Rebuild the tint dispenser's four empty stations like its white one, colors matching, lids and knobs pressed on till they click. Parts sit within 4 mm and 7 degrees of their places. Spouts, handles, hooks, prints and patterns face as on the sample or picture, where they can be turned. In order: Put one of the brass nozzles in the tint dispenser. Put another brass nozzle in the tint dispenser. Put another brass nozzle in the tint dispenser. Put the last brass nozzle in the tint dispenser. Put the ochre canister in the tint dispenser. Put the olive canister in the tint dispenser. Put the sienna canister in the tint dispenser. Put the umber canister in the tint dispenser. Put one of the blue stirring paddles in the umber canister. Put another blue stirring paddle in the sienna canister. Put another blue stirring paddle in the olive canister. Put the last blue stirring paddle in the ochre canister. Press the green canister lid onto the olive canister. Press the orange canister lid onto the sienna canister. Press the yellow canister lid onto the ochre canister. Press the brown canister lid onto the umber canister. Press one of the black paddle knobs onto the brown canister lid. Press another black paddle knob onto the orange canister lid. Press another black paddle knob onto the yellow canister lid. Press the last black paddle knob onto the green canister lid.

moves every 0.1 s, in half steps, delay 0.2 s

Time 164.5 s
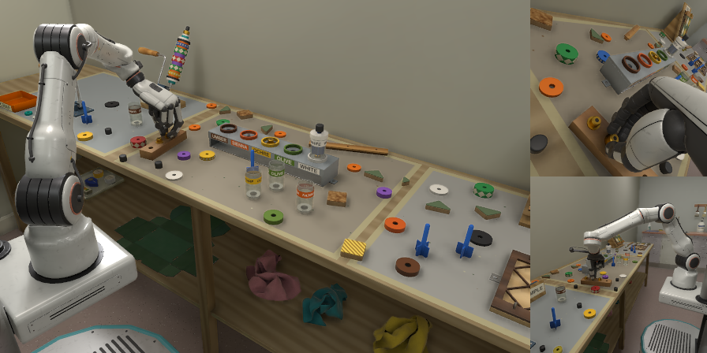C530 R413665614500600501598500481009t522551677i533583678m509581678r486558585l470558577e378569517

R504452499500492500500
R512454498500484500500i499495499m500495498r500502498l500501499
R536456497500474500500t500511497
R563458495500466500500t500512496i499494498m500494497r499502499
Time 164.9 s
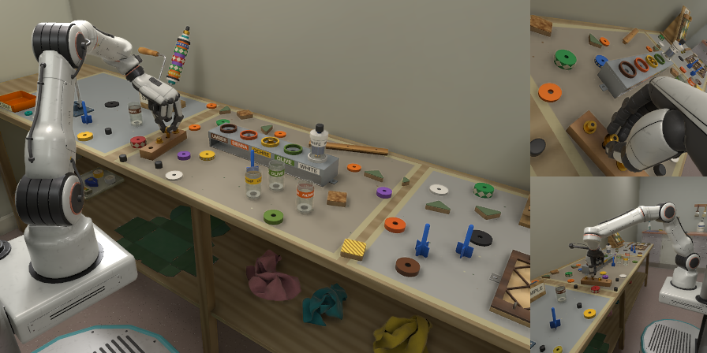C530 R414659614500600501599500483009t522552677i533583678m509581678r486558581l469559573e378567515

R586462492500468500500
R597464493503472500500
R603468494503474500500
R607470493502476499500
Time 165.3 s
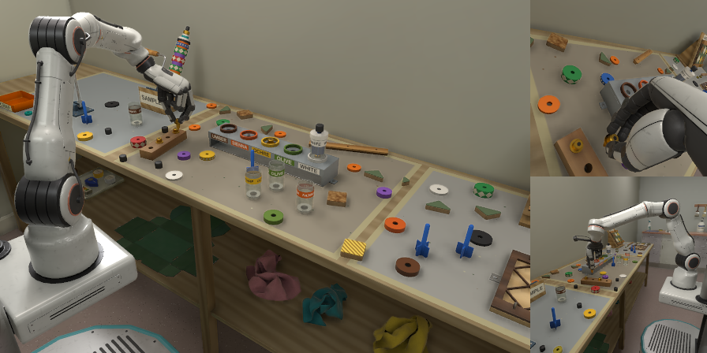C530 R426651614500600500600500505009t521552676i534583678m509581678r486560580l469560573e382562507

R606476494502474499500
R606480494502472499500
R595490493503468497500
R580504494503468497500
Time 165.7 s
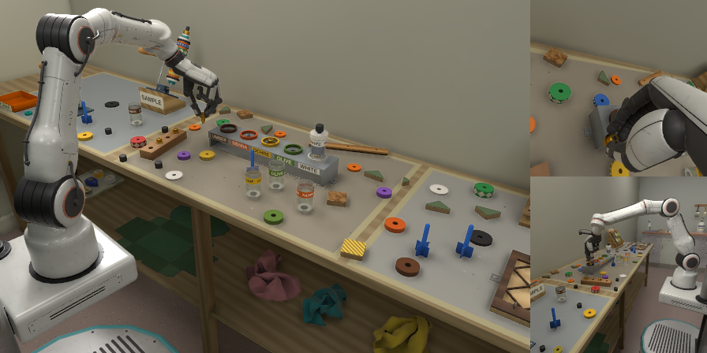C530 R446645613500600500598500522009t521552676i534583678m509581678r485560580l469560573e389561503

R553518493503478497500
R530526496504490499500
R512518498
R503506497502500499500
